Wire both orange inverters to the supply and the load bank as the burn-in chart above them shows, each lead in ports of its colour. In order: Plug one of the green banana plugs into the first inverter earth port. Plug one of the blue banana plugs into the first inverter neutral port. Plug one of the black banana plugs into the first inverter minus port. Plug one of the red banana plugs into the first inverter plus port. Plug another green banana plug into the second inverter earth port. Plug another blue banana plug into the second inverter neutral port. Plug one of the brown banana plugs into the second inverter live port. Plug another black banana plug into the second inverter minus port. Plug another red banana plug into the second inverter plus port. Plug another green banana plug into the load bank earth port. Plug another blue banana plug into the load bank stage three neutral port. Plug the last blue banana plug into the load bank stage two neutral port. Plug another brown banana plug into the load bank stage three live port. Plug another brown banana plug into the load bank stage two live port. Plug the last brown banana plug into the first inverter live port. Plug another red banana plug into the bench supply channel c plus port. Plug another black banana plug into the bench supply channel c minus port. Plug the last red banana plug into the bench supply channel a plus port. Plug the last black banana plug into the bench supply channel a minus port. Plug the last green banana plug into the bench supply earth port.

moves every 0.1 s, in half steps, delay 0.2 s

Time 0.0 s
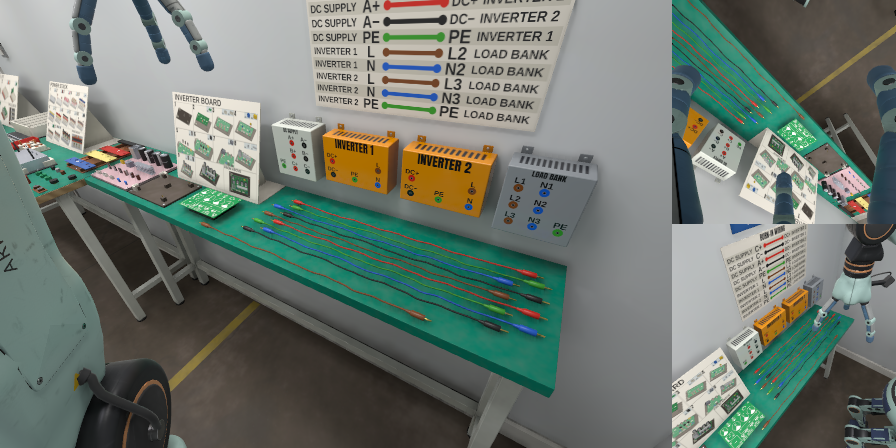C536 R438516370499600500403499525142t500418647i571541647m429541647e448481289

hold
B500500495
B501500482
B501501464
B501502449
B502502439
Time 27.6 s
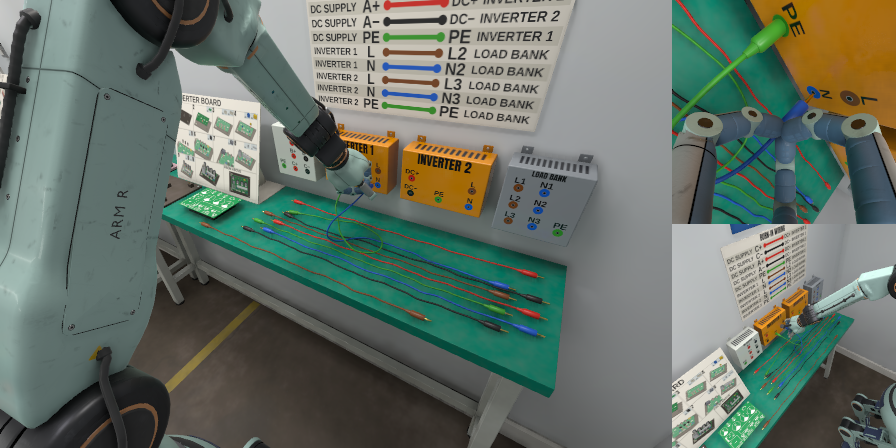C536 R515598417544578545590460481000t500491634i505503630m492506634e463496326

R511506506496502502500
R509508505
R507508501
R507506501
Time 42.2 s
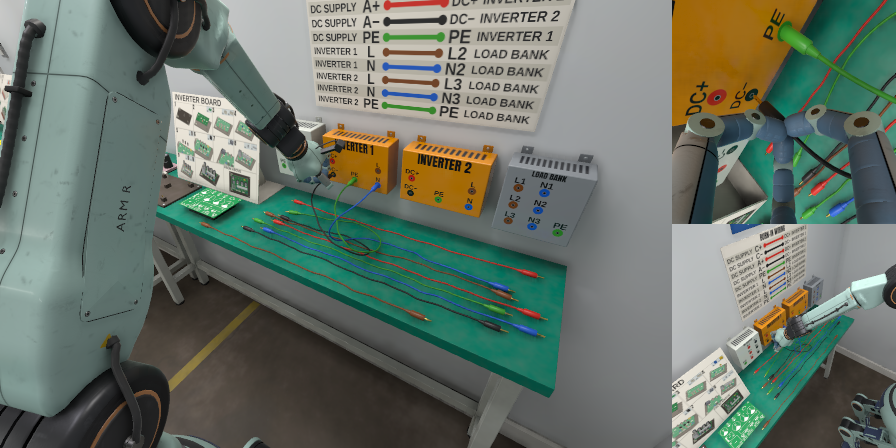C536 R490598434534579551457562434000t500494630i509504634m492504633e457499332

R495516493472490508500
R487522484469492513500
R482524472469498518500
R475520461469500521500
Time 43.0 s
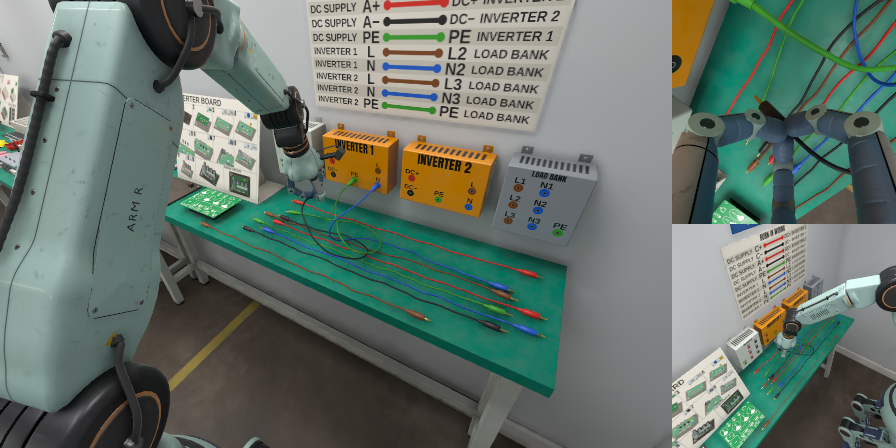C536 R482605423515596523453527416000t500494630i509504634m492504633e458502336

R497430495524500484500
R512436517529500480500
R525456539528500482500
R532490550517500488500
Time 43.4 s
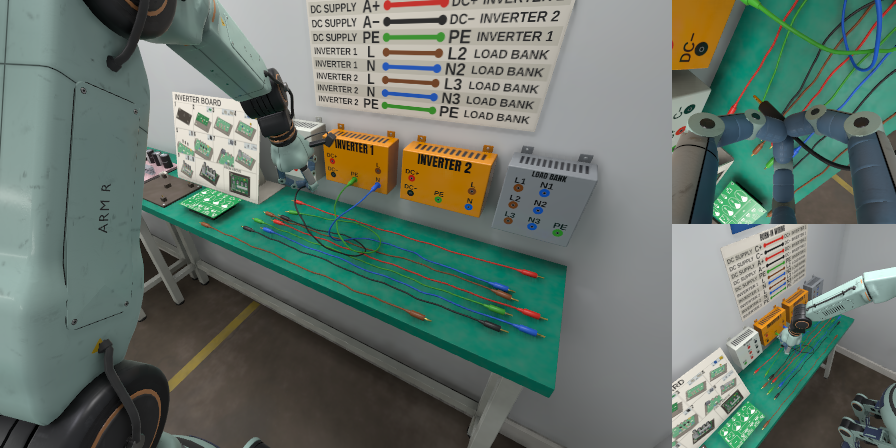C536 R480592420522592533455540420000t500494630i509504634m492504633e455494326

R532520552
R528540544
R521544531
R513534519
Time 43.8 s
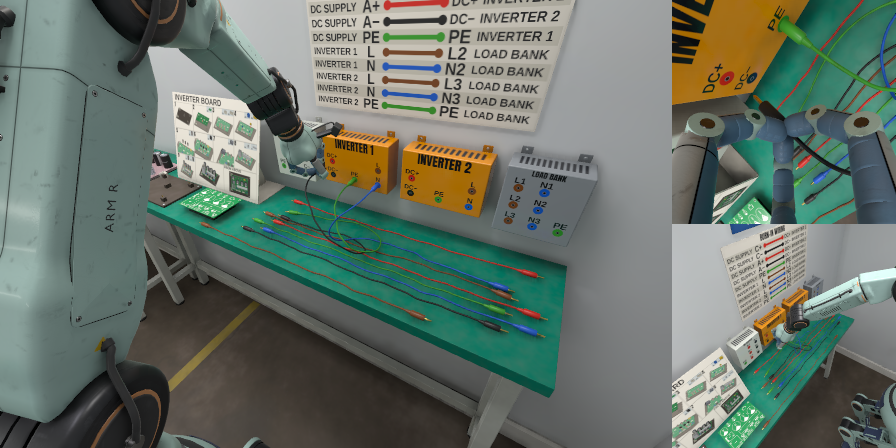C536 R486590429528586542458551425000t500494630i509504634m492504633e456496328

R508522512
R505512507
hold
hold
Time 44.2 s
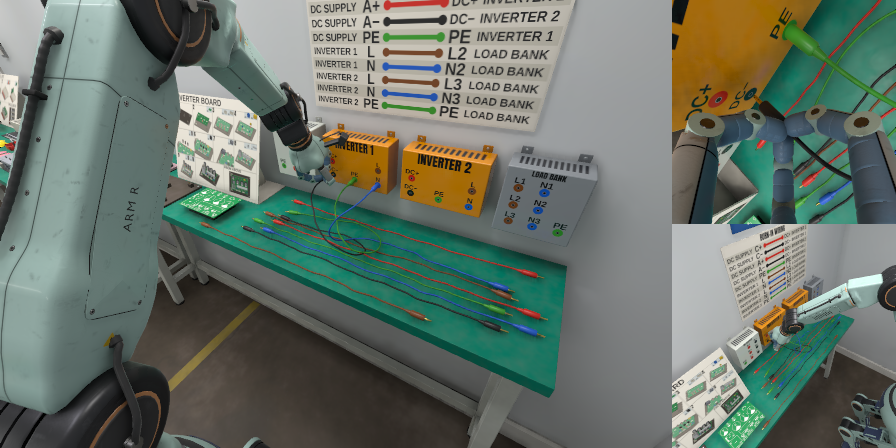C536 R490598435528586543458551425000t500494630i509504634m492504633e458501335

hold
R500502500507502498500
R497504500514504496500
R496504502514506496500
R496504502514506496500
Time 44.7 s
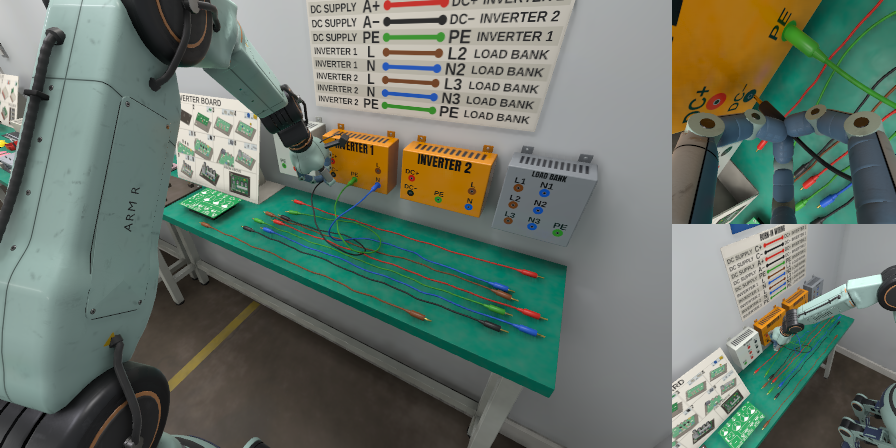C536 R490599435529585544458553426000t500494630i509504634m492504633e458501335

R497504500515506494500
R494504501514506496500
R496504502508502499500
R499504504
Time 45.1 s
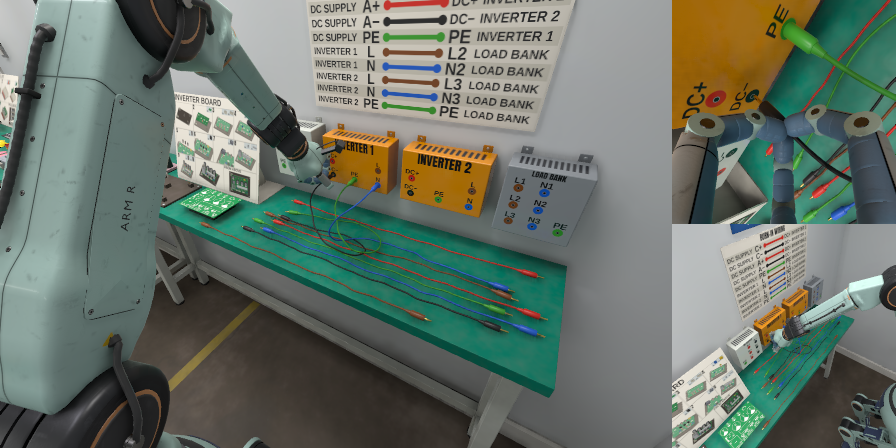C536 R490599435535578552457562434000t500494630i509504634m492504633e457500334

R501504506
R499504504
R499506504
R499506507
